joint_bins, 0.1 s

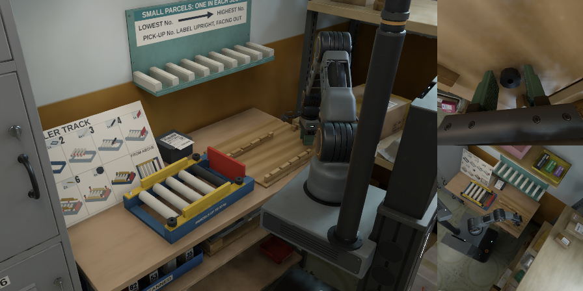R joints 55 45 101 0 34 -98, 329 -378 34, 0 0 -100, 69 -72 0, 40. Torso joints 484. Base. Camera -284 970 852, 54 -67 -51, -78 -63 1

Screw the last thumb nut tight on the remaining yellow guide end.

128 128 128 128 128 128 93 128 128 128 128
